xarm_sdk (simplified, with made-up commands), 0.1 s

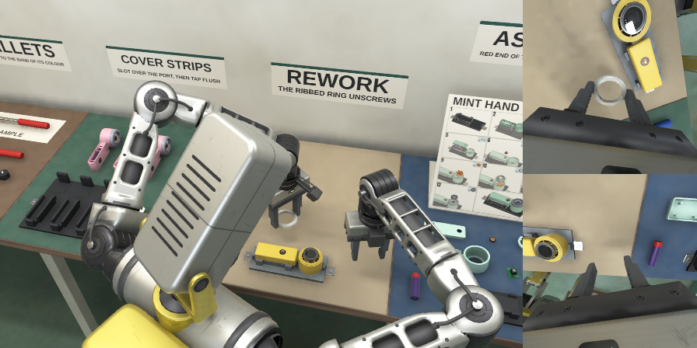R 443 -133 96, 0 0 -100, 67 -74 0, 50. L 429 87 82, 0 0 -100, -96 27 0, 56. Base. Camera -225 -417 1004, 55 48 -69, 63 -78 -4
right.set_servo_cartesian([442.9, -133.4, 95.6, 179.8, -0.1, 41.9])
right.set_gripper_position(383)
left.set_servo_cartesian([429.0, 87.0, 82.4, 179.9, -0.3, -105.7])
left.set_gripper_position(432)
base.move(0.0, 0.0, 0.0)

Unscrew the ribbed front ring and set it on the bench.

right.set_servo_cartesian([420.9, -82.7, 91.6, 179.8, -0.1, 49.9])
left.set_servo_cartesian([442.4, 123.0, 61.4, 179.9, -0.2, -105.9])
left.set_gripper_position(372)
base.move(-0.2, 0.0, 0.0)
